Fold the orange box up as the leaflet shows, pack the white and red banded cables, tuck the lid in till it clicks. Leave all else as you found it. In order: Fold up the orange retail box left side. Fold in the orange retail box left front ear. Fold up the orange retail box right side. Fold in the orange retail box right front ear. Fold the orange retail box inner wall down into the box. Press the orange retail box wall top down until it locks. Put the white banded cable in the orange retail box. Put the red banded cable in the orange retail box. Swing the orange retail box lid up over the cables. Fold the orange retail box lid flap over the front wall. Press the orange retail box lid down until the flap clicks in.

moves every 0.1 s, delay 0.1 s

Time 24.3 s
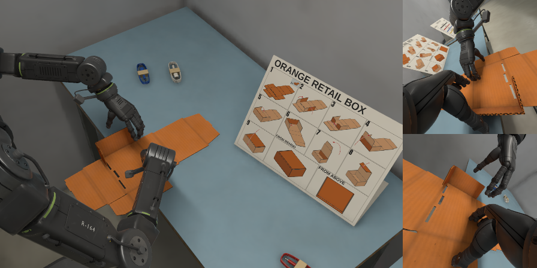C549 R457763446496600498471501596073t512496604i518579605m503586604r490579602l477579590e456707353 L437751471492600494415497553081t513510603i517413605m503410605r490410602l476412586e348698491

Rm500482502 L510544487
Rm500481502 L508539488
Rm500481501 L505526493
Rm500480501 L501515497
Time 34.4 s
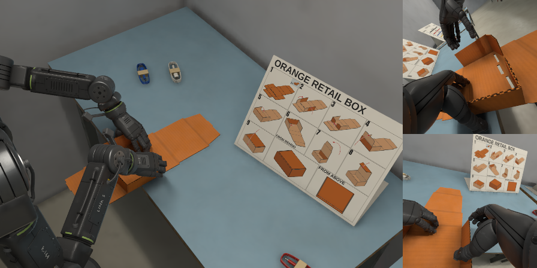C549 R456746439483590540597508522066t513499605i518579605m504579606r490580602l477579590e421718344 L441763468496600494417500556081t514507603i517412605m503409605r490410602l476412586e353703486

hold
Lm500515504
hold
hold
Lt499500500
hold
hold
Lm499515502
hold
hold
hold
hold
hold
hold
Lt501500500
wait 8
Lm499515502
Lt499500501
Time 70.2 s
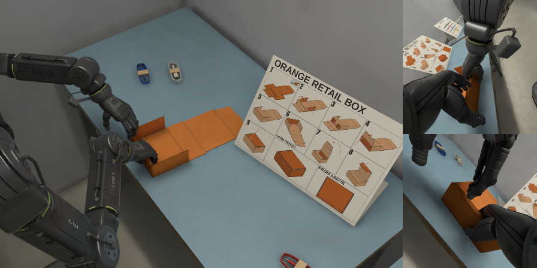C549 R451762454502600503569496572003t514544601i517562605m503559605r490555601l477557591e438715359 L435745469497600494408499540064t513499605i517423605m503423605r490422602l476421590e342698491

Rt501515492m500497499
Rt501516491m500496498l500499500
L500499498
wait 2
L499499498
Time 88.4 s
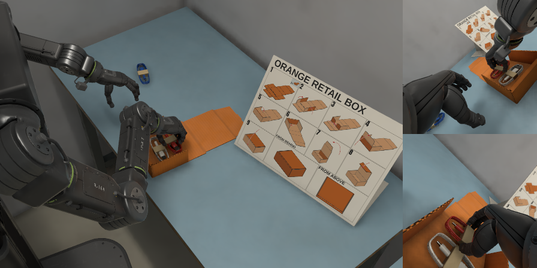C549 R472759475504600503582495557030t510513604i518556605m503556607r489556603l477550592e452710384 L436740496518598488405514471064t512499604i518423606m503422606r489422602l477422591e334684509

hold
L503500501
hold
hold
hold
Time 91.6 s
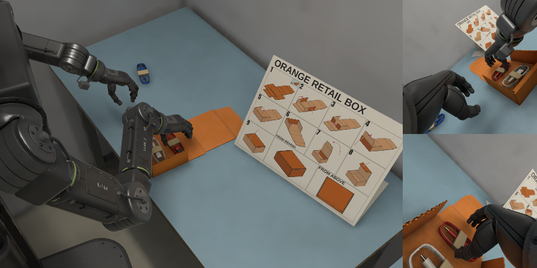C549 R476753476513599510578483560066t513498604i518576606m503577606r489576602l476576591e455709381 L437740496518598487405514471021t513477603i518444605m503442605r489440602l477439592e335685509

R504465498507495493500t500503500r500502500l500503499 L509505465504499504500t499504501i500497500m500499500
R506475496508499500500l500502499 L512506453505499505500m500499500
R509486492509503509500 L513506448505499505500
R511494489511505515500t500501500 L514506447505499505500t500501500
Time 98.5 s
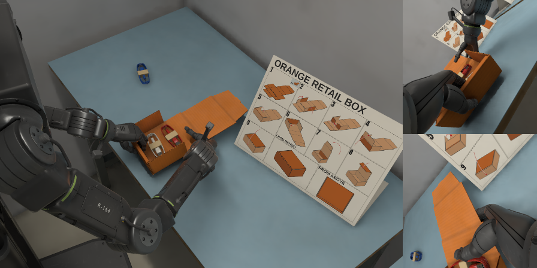C549 R492752473451525584569570520063t513501604i518577605m503578605r489578602l477576591e459709368 L448759462515599507406516470005t513469604i518450605m504452604r490455602l477453592e347712473

R499499500 L503507502494500511500t499489496i500509497m500502499e518504513
Li500508497r500501500e510502506
Ri500500501 Lt499489496m500501500
Lt499489496i499507497
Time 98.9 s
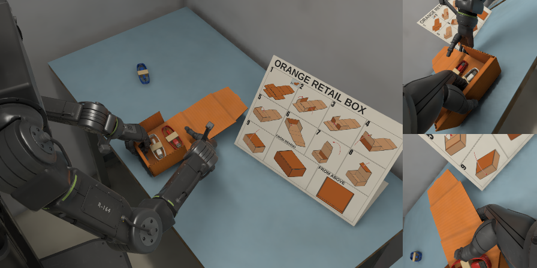C549 R492752473451525584569570520064t513501604i517578605m503578605r489578602l477576591e459708368 L449761462505600502405505470005t513470604i518451605m504453604r490456602l477453592e352713476

hold
Rt500503500m500497500r500497500l499497500 Lt499492497i500505498m500501500
R501499500t500509500i501500500m500492500r500491500l499492500 L501500499500498500500t500497499i500502500m500500499
R503500500501499499500t500512500m500488500r500488500l500489500 L501501499500495500500t500501500i501499500m500499500r500499500l500499500
R504500500t500512500m500488500r500488500l500492499 L502501498500494500500t500501500i500498500m500498500r500498500l500498500
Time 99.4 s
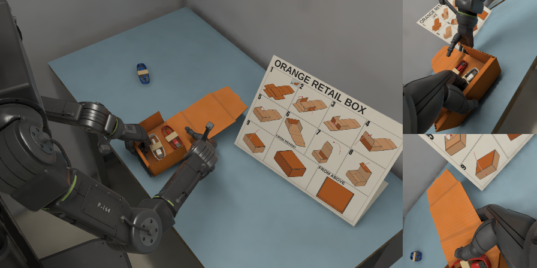C549 R492752473451525584569570520056t513506605i518578605m503572605r489572602l477569593e460708368 L449761462505600502405505469007t513471604i518450605m504453604r490456602l477453592e352714475

R505500500t500511500m500488500r500488500l500492499 L502501498500493500500t500501500i500498500m500498500r500497500l500497500
R505499501501499499500t500510500r500495500l500496500 L503501498500493500500t500502500i500497500m500497500r500497500l500497500
R505499501t500503500m500495500r500495500l500496500 L503502498500493500500t500506500i500494501m500494501r500493500l500494500
R505499501t500503500m501500500r500496500 L503503498499494502500t500508500i500493500m500492501r500492500l499490500
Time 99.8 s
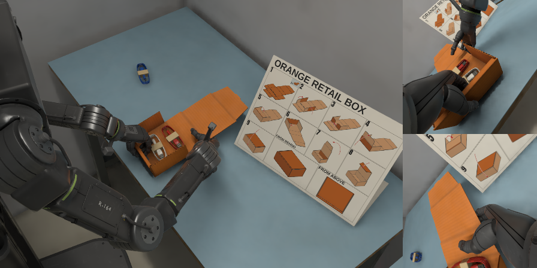C549 R494752474450524583569569522036t513520605i518578605m503559605r489560602l477560592e461708370 L450761462505600502408505461012t513473604i518447605m504450604r490452602l477450592e353715471

R504499501501500499500t500502499i500498500m500499499r500503500l500505500 L502505497498495503500i500496500m500492501r500491500l500490500
R504500500501499499500t501514496i499492500m500496498 L502506496498495505500i500498500m500493501r500493500
R504500500502499498500t502525491i499485500m500492497 L502507496498496505500
R500500496506497495500t504530486i499482499m501490497 Lm500496501
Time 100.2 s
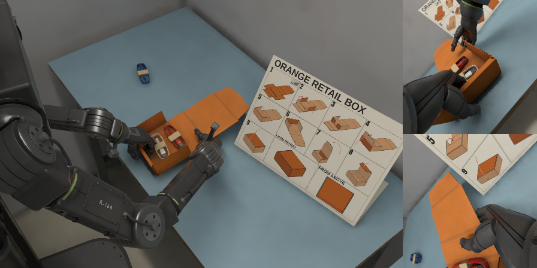C549 R495752474449524583570568523025t513528602i517573605m503558605r489562602l477564592e461707371 L451763461501600500411501455025t513480604i517442605m504442605r490442602l477439592e356716467

R496500492511495490500t503520490i500487499 L501506498499499502500
R493499488514493487500t501512495i500488497m501488498r500496500l500496500 L500505499i500497501
R490498486515492486500t496473511i501498501m500502502r500494500l500494500
R488498485515491486500t495466511i501494500m499503501 Li501495501m500494502
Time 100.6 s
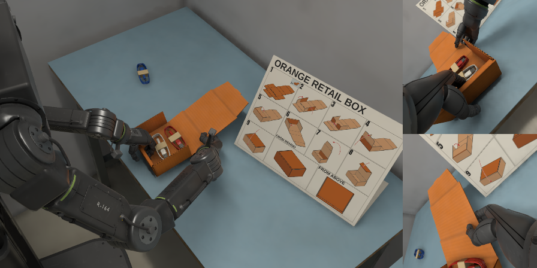C549 R494752471446519582576553538000t516545597i517560605m504553605r489560602l477561592e457709368 L452763461500600500412499453024t513480604i517445604m503443604r490441602l477439592e357716466

R486497485515490486500t495463508i500494500l500497500 Li501494502
R486497487514490485500t499489502i500491499 Li501494502m500494503
R486497487514490486500t500503500 Li501494502m500494503
R486499486512490487500i500491498 Li501493501
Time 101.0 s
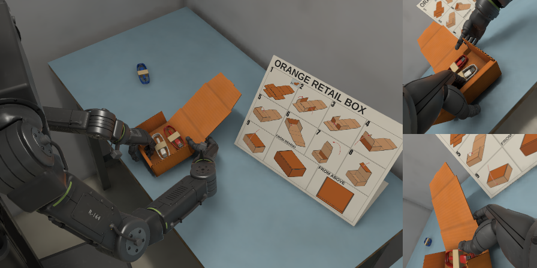C549 R489750466440515578578531554027t513518605i518560606m503557605r489557602l477558592e451713367 L451763460500600500412500453024t513480604i517444605m503443604r490441602l477439592e357716466

R486500486511490489500t500505499i499491498m500499500 Li501492501m500493503
R486501487508492491500i499491498
R486502488507493493500t494495500i499491498 Li501490502m499491503
R488505491505496493500t492491501 Li501488502m499490504
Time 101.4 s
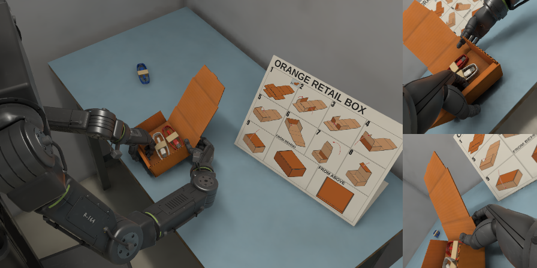C549 R486750462434515573575516564012t518531603i518556606m503556605r489557602l477558592e449714366 L451763460500600500412500453022t513480604i517447604m504445604r490441602l477439592e357716466

R491507495505498493500t491489502i500493498 Li501486502m499488504
R492511498504499493500t489486502 Li501484502m499487504
R492511499504499494500t487483502 Li501483502m499486504
R492509499t487481502 Li501481503m499485505
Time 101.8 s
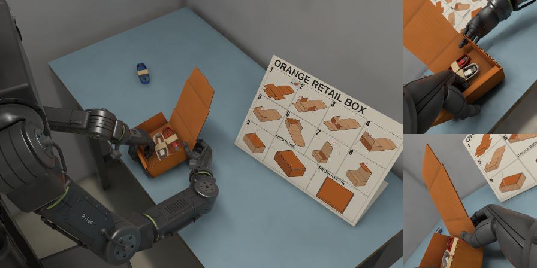C549 R485751461433516573574508566010t518532603i518554605m503556605r489557602l477558592e448714368 L451763460499600500412499453021t513480604i517448604m503446603r490441602l477439592e357716466

Rt486479501 Li502480503m500484505
Rt485478501i500496499 Li502478503m500483505
R493503500501501499500t489480500i500498500 Li501478502m500483504
Rt491482500 Li501477502m499483504
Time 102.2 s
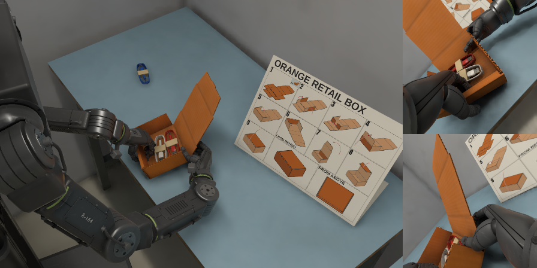C549 R485752461433517572574505567016t511525604i518552604m503556605r489557602l477558592e448714369 L451763460499600499412499453023t513480604i518446604m504444604r490441602l477439592e357716466

Ri500501501 Li501476502
Rt493483499 Li501475501m499483504
Ri500502500 Lm499482504
Rt494484499 Li501474501
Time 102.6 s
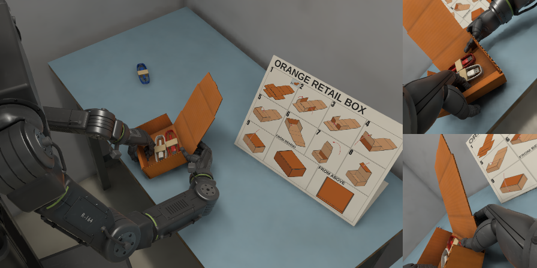C549 R485752461433517572574504567019t510522604i517553605m503556605r489557602l477558592e448714369 L451763460499600499412499453024t513480604i518445604m503442605r490441602l477439592e357716466

Rt495484500i500501500 Li501474501
Ri500501500 Li501473501
Rt495484500 Li501472500m500482504
hold
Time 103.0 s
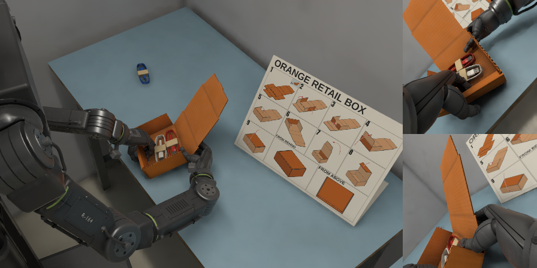C549 R485752461433517572574505567022t511521605i517556605m503556605r489557602l477558592e448714369 L451762460499600499412499453025t513480604i518445605m503442605r490441602l477439592e357716466

Rt495486499 Li501471500
Li500471500
Rt495487499 Li500471500
R495507501499501503500t495486500 Lm499483504
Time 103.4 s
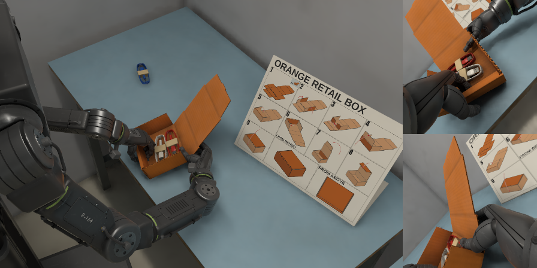C549 R485752461433517572574505567021t512522604i517557605m503556605r489557602l477558592e448714369 L451762460499600499412499453025t513480604i518444604m503441605r490441602l477439592e357716466

R498510501498501506500i501499500 Li500470500
R501511502498501508500
R502511502498501508500t495488500
hold
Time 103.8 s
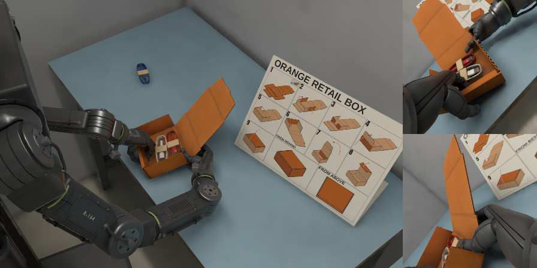C549 R487754461432513572573513567026t511518605i518556605m503556605r489557602l477558592e450713371 L451762459499600499411499454028t513480604i518442605m503439606r490439602l477439592e357716466

R499505501t496491500 Li500471499m500486504
Rt496493500 Lm500487504
Rt497494500i500499501 Lr499503500
Rt497496500 Lm499488503
Rt497497499 L502505503t500502500i500469497m499486502r500501500l500498500
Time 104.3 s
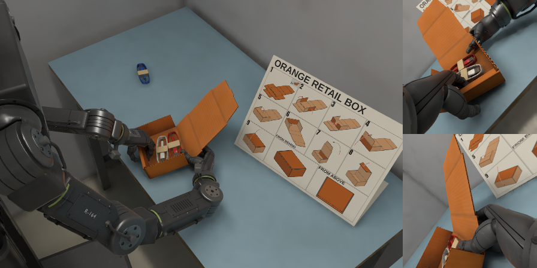C549 R487755461432512572573514567026t511517605i518557606m503556605r489557602l477558592e451712372 L451762459500600499411499454028t513481604i517441606m503438606r489439603l477438592e357716466

Rt498498499 L501493502t500508500i500463494m499480501r500495500l500493500
Rt498498499i500498499 L500480500500501500500t500513500i500458491m500474499r500490500l500487500
Rt498498500 L500479500500505500500t500517500i500466488m500471495r500482499l500485498
Rt499500500i500498499 L499483499500511499500t500514500i501485494m501490497l500489497
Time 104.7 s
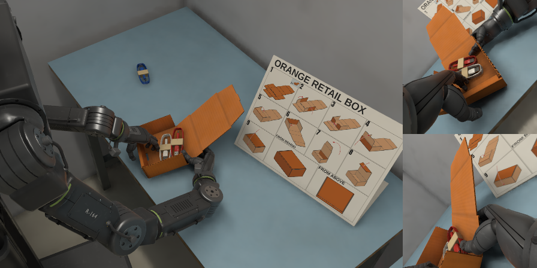C549 R487755462432512572573514567024t511519604i518556606m503556605r489557602l477558592e450713372 L451758460499600499411499455071t513493605i515406600m503413606r489428603l477425592e356716467

Rt499499501 L500489500500514499500i502492498m500505500
Rt500498501 L501492500500515499500i504498500m500511501
L503495500500511499500i505501501m500509501
L505497499i505501501
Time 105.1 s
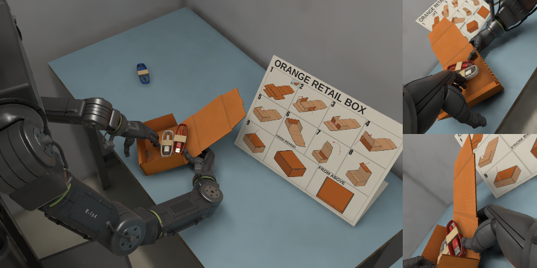C549 R487755461432512572573514567018t512525604i518556605m503556605r489557602l477558592e450713372 L451755460500600500405500470074t513501605i516410603m503419605r489419602l478422591e356715473

L506498499500503500500i504501501
Rt500493502 L506498499i504501500
L506499499500501501500i503500500
Rt499492502 L505499499i502498499l499497499
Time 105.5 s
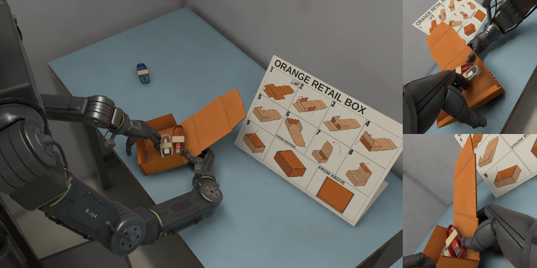C549 R487755461432512572573514566018t513525604i518555605m503556605r489557602l477558592e450713372 L453755460499600500404499471069t513501605i519419605m503420606r489419602l477422591e358716474

L505499499
Rt499491501i500500499 L505498499i501494498
L504498499
Li501492498m501498499
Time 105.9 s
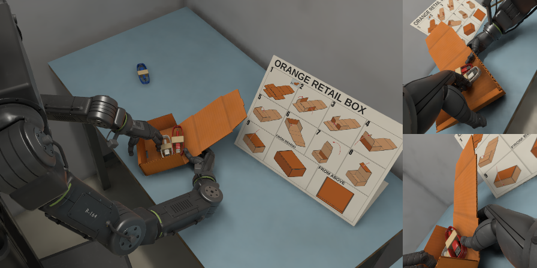C549 R487755461432512572574514566017t513525604i518555605m503556605r489557602l477558592e450713372 L454755460498600500404498471066t513501605i519423606m503422606r489419602l477419590e360716474

Rt498489501 Li500490498m501497499
Ri500500501 Lm501496499
Rt498488502 Li500489498m501496500
Ri500500501 L501499501500501500500i500488498m501496500
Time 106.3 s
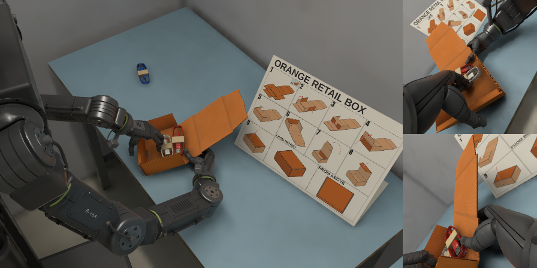C549 R487755461432512573574514566018t513525604i518556605m503556605r489557602l477558592e450713372 L454755460498600500404498471067t513501605i518423605m503421605r489419602l477419590e360716474

Rt497487502 L497503504499504501500
L494508507499508501500i500488497m501496500
Rt497487501 L491512510499511502500
L490513510500512502500i501489497m501497501
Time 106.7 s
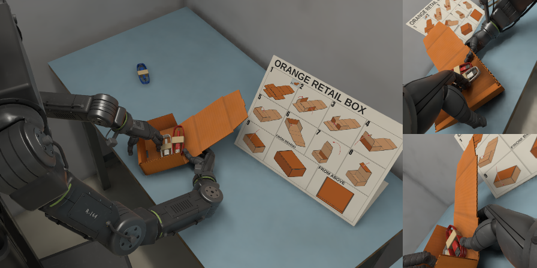C549 R487755461432512572573514566023t512520605i518556606m503556605r489557602l477558592e450713372 L452757461496600499402496478070t513501605i517419605m504419605r489419602l477419590e359715478

L493512507
R498500500499501501500t499495500i500499499 L497510504i501494499
R500496499498505505500t500497500i500499499 L501510501i501497499m499501500
R503493498498509510500t500499500e493505484 L502511501i500498500
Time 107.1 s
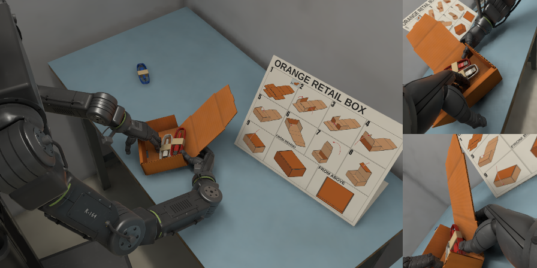C549 R487755461434511574575517564029t511515605i517558605m503556605r489557602l477558592e449713371 L451761464496600500401496485073t513501605i518414604m504418605r489419602l477419590e358713482

R505490498497512513500t501501500e491505480 L502511500i500499500m499502500
R505489497497514514500t501505500e490505479 L501510500499501501500i500504501m499501500
R502490493496517508500t501507499i501497499 Li499507501
R498493488495519502500t501506499i501496499 L499506500m500500501
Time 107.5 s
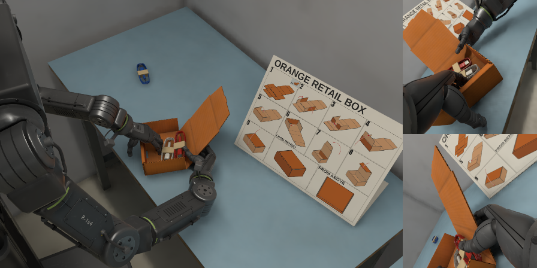C549 R489752461445506583581529551025t512519605i517558605m503556605r489557602l477558592e446715363 L452763464496600499401496486070t513501605i518417605m503420604r489419602l477419590e358714482

R496494484494521498500 L498504500500500501500m500500502
R495495484495521497500i500495500
R496495488497515497500
hold
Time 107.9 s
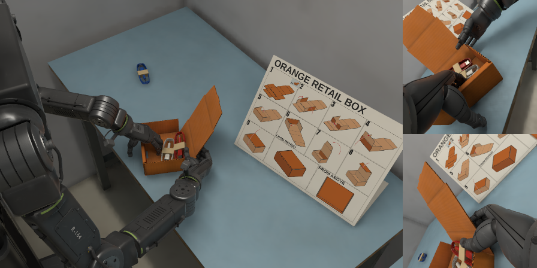C549 R489750456467514593591529528022t512522604i518557606m503556605r489557602l477558592e439716352 L452763464497600499401497486069t513501605i517419605m503420605r489419602l477419590e358714482

Ri499495499
hold
Lm499499502
R498500500
R494500499501499497500
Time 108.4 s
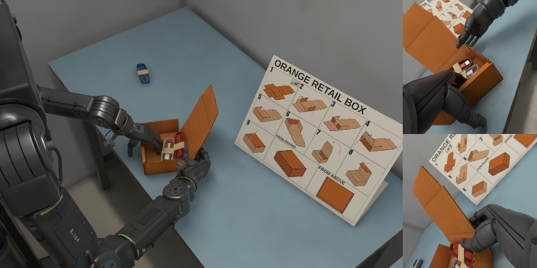C549 R488750455468514594592529527021t512522604i517556606m503556605r489557602l477558592e439716351 L452763464497600499401497486069t513501605i517419605m503421605r489419602l477419590e358714482

R489500497502498494500
R486500496502497492500i500496498
R485500495503496492500 Lm500498502
R486501496503495492500
